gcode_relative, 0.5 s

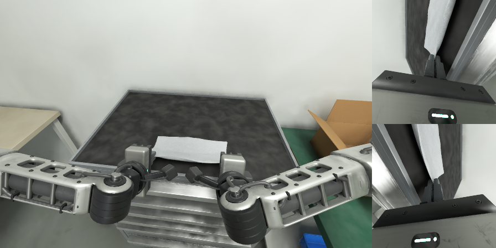R 410 -89 622, 85 -6 -52, 52 -4 86, 2. L 424 122 622, 85 -6 -52, -52 4 -85, 2. Base. Head 3 40. Camera 125 5 1000, 76 4 -64, 5 -100 0

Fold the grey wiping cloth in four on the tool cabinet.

T1 G91 G1 X-4.8 Y0.6 Z-3.7 A-0.3 B-3.0 C0.1 S0.0
T2 G91 G1 X-4.6 Y0.5 Z-4.5 A-0.1 B-3.1 C0.0 S0.0
